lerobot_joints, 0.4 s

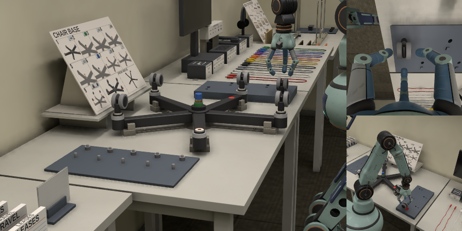R joints 33 17 139 12 19 -14, 253 -173 114, 0 1 -100, 86 -50 -1, 57, tips 0 -37 146, 32 19 146, -32 18 147. Torso joints 285. Base. Camera -111 2016 582, 34 -90 -28, -94 -34 -2
{"j1.pos": 32.6, "j2.pos": 16.9, "j3.pos": 138.5, "j4.pos": 12.4, "j5.pos": 19.2, "j6.pos": -14.0, "grip.pos": 40, "thumb_x.pos": 0.0, "thumb_y.pos": -36.8, "thumb_z.pos": 146.2, "index_x.pos": 31.5, "index_y.pos": 18.6, "index_z.pos": 146.5, "middle_x.pos": -31.6, "middle_y.pos": 18.1, "middle_z.pos": 146.8, "t1.pos": 285.2, "forward.pos": 0.0, "left.pos": 0.0, "turn_left.pos": 0.0}

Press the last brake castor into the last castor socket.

{"j1.pos": 32.5, "j2.pos": 19.0, "j3.pos": 138.6, "j4.pos": 13.4, "j5.pos": 17.2, "j6.pos": -15.2, "grip.pos": 40, "thumb_x.pos": 0.0, "thumb_y.pos": -36.9, "thumb_z.pos": 146.2, "index_x.pos": 31.6, "index_y.pos": 18.6, "index_z.pos": 146.4, "middle_x.pos": -31.5, "middle_y.pos": 18.1, "middle_z.pos": 146.9, "t1.pos": 285.2, "forward.pos": 0.1, "left.pos": 0.2, "turn_left.pos": 0.0}
